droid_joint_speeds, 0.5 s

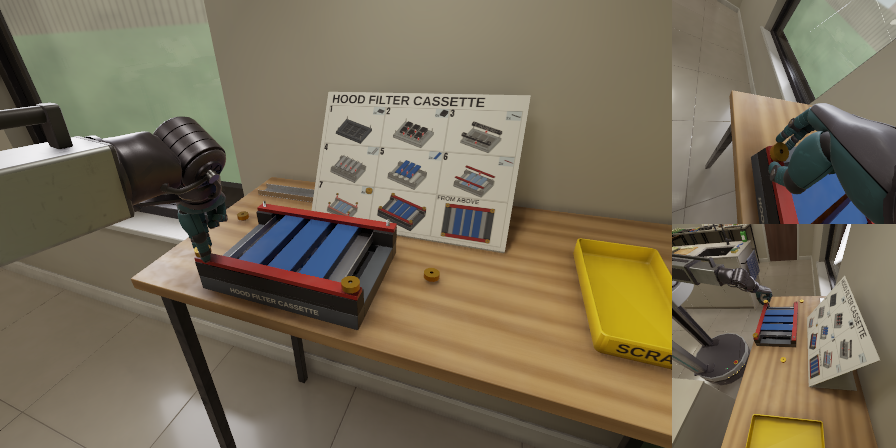R joints 27 86 119 33 -69 -67, 666 -201 83, -1 0 -100, 84 53 -1, 29, tips 15 26 121, 24 70 123, 5 69 122, -8 28 65, -17 31 57. Torso joints 710. Base. Camera 171 -512 425, 85 13 -50, 12 -99 -6

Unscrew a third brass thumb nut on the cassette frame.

[-0.33, -0.02, -0.109, -1.44, 0.61, 2.73, 0.66, 0.000, -0.002, 0.002, 0.000, 0.002, 0.000, 0.001, 0.002, 0.001, -0.002, 0.004, 0.019, -0.003, 0.001, 0.022, 0.000, 0.000, 0.000, 0.000]
